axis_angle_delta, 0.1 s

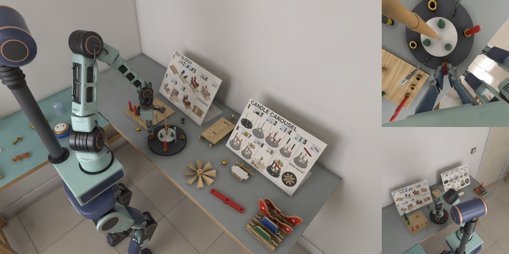R 365 75 86, 0 0 -100, -64 -77 0, 12. Base. Camera -142 -784 1148, 47 50 -73, 73 -68 0

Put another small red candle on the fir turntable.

position: 0.0 0.0 0.0; gripper: 2.8
base: 0.0 0.0 0.0
